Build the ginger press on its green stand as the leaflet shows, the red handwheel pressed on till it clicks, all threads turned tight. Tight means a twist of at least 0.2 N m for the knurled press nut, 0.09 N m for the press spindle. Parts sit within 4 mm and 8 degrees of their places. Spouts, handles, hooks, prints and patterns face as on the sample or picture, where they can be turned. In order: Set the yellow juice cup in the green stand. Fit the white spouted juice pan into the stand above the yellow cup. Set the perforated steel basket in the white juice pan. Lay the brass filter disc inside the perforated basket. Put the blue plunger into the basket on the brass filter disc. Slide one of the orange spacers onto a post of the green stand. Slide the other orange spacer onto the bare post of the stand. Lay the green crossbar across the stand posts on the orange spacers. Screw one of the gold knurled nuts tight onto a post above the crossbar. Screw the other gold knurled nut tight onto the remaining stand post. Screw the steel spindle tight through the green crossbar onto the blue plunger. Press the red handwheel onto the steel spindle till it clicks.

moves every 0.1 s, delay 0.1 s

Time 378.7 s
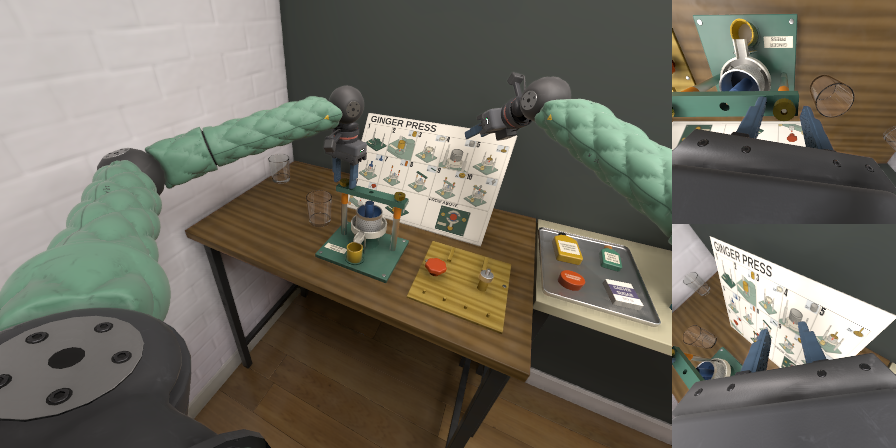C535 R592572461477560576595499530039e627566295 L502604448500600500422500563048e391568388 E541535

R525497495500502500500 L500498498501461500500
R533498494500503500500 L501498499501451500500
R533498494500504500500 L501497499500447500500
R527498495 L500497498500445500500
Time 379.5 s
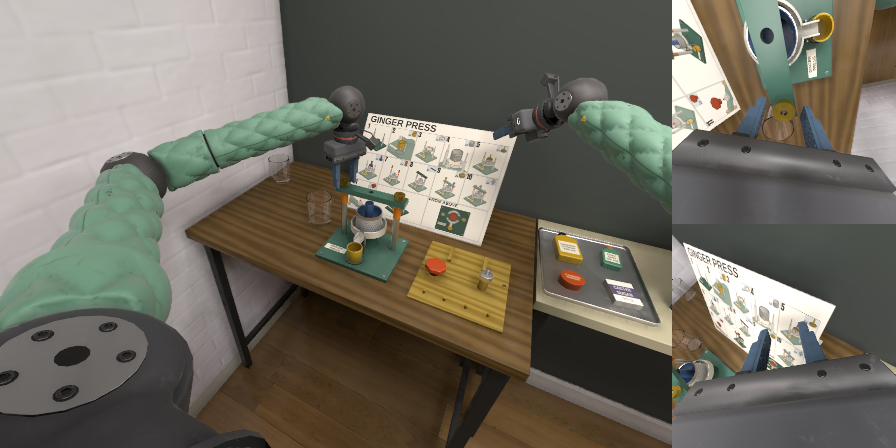C535 R611572459481560578597499524039e632565291 L502604448499600501433500426048e392570388 E541535

L500497498500445500500
L501499498500446500500
L500499498501445500500
L500497498501445500500e507503503
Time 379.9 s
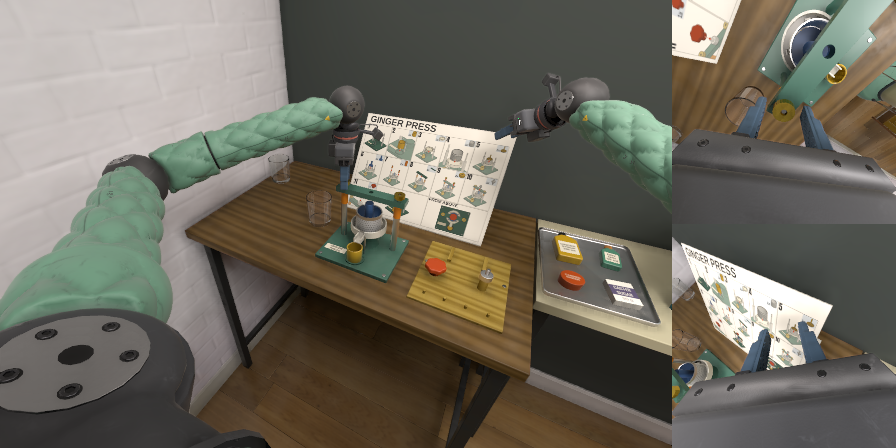C535 R611572459481560577597499524039e632565291 L502605448499600500509500400048e392572388 E541535

L500497498500445500500
L500497499500444499500
L500498499501445500500
L500498498501447500500
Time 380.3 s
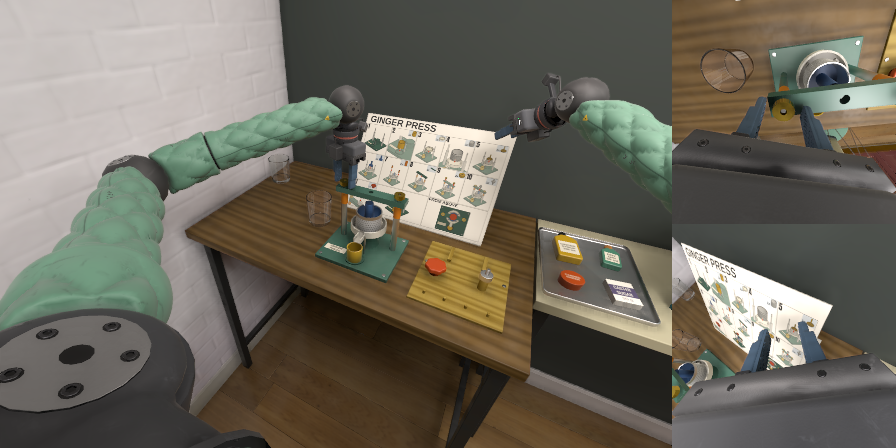C535 R611572459481560578597499524039e632565291 L502604448500600500580500440048e392572389 E541535

L500499498500457500500
L500497498500468500500
L500491498500483500500
L500485498
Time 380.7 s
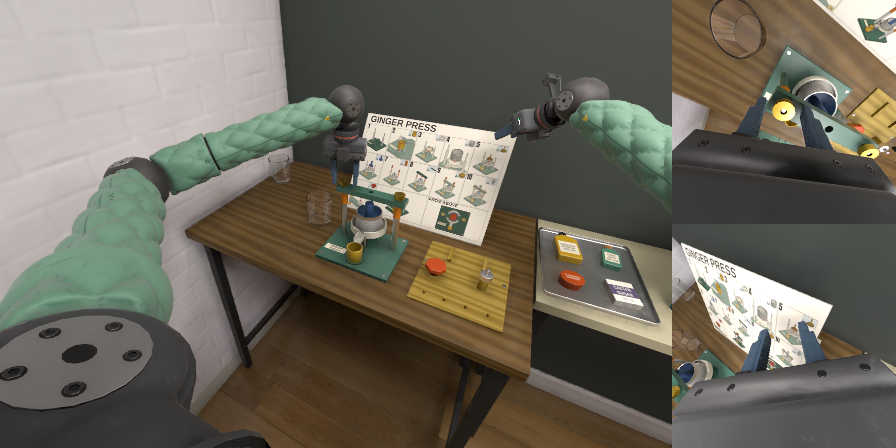C535 R611572459481560577597499524039e632565291 L502603448500600500599500484048e393573388 E541535

L500485499500499500500
L501486498500499500500
L503481495500497500500
L507475490500495500500
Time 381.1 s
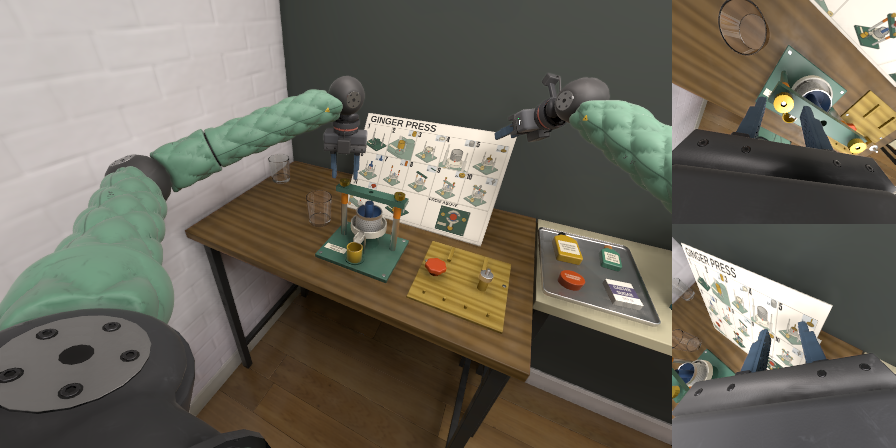C535 R611572459481560578597499524039e632565291 L502597448500600500599500487048e394571389 E541535

L518481477500493500500e517499508
L528492463500492500500
L533500457501492500500
L535503456500492500500
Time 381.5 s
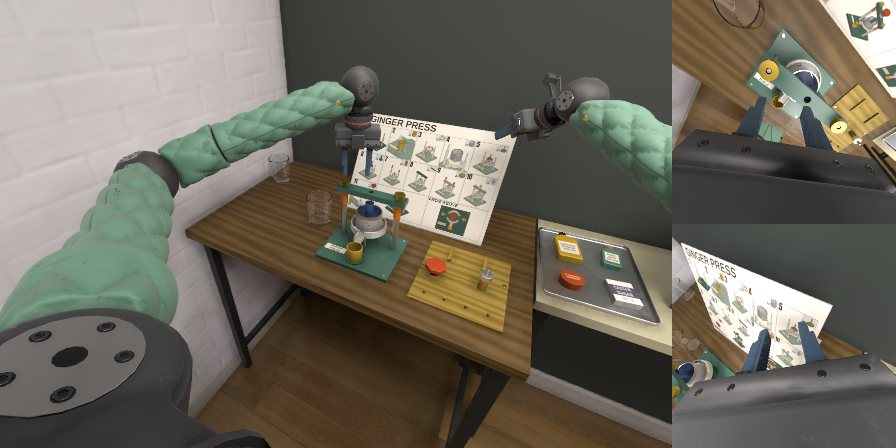C535 R611572459481560578597499524039e632565291 L513593435500600501600500498048e399571392 E541535

L535504456500491500500
R500498498 L535504458500491500500e526500510
L538506460499492500500e530499511
L540508462499492499500e537506511
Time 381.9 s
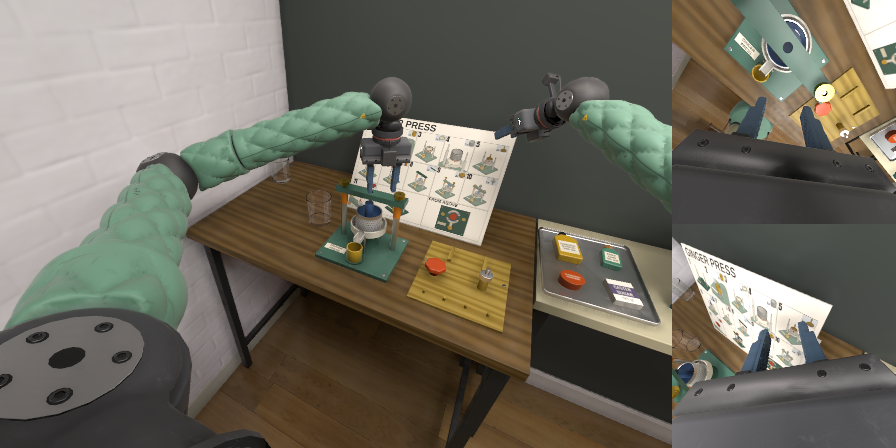C535 R611572459481560577597499524039e632565291 L528595417499600500599500511048e408572395 E541535

L543512465500491500500e539513510
L543513469500491500500e539504510
L545516472500491500500e543501510
L545518476500491499500
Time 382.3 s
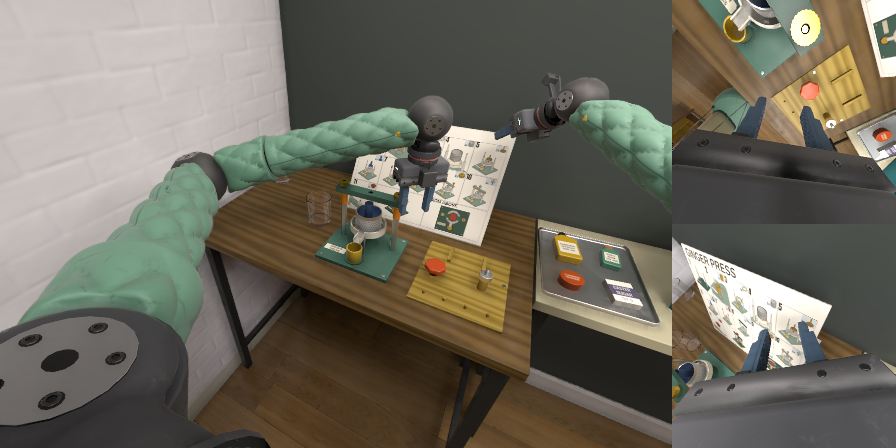C535 R611572459481560577597499524039e631565291 L547602404499600500597501525048e424574400 E541535

L547519480500491499500
L548521482500492500500
L547522484500492500500
L547522486500492499500
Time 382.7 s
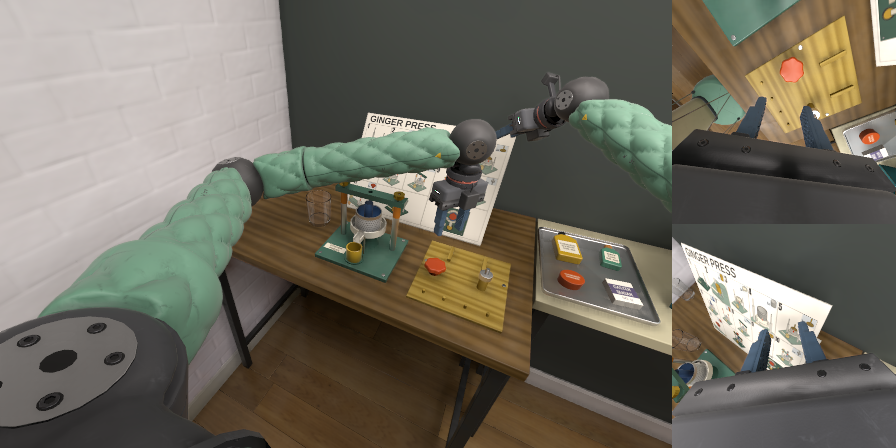C535 R611572459481560577597499524039e631565291 L567612396499600500593501537048e444580401 E541535

L547523486500492499500
L546524486500491500500
L538525488500492500500
L527525491501493499500
